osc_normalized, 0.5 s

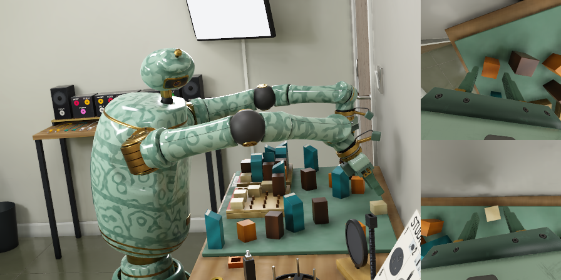R 745 -96 89, 50 11 -86, 22 -98 1, 54. L 686 319 86, 0 0 -100, -49 -87 0, 54. Base. Camera 608 -1713 638, -19 95 -23, 98 17 -10

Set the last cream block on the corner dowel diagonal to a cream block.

[0.015, -0.008, -0.089, 0.007, -0.014, 0.009, 0.01, 0.000, 0.000, 0.000, 0.000, 0.000, 0.000, 0.02, 0.000, 0.000, 0.000]
